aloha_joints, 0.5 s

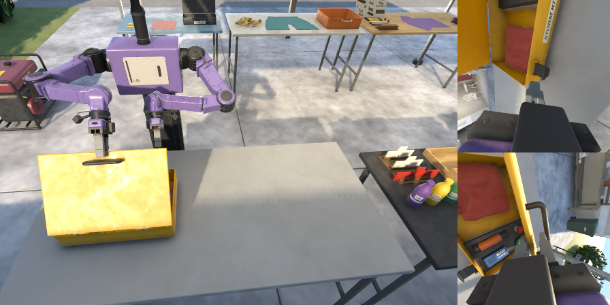R joints 93 36 96 98 -98 -93 3, 643 -115 339, 69 -1 -73, 73 -1 69, 25. L joints 65 33 89 131 -116 -120 44, 425 41 173, 67 -1 -74, -74 1 -67, 0. Torso joints 818. Base. Camera 1343 246 999, -71 11 -70, 12 99 3
[1.140, 0.571, 1.553, 2.288, -2.031, -2.090, 0.771, 0.00, 1.620, 0.628, 1.671, 1.716, -1.713, -1.619, 0.059, 0.26, 0.818, 0.000, 0.000, 0.000]

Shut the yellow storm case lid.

[1.139, 0.570, 1.552, 2.287, -2.032, -2.090, 0.772, 0.00, 1.559, 0.718, 1.622, 1.934, -1.877, -1.619, 0.221, 0.26, 0.818, 0.000, 0.000, 0.000]
